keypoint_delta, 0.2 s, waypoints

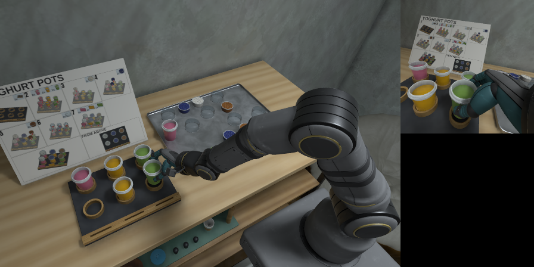R -107 651 450, -60 79 -15, -34 -9 94, 42, tips 12 11 105, 17 66 105, 3 65 105. Base. Camera 738, 4 73 68, 100 -5 0

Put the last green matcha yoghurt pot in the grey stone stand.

R499507503496498511506502483t502518497i500488498m500494499 B500500500
